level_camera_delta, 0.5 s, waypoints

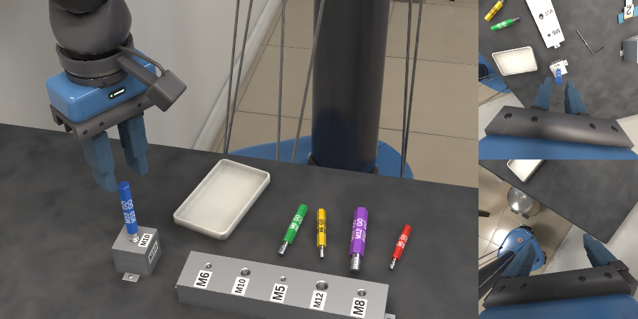R -218 424 883, 4 96 -26, -90 -8 -43, 94. L -149 476 565, 0 100 0, -76 0 -65, 28. Camera 1470, -3 64 77, 100 5 0

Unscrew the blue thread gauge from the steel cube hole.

R500500500 L500519500500553500494
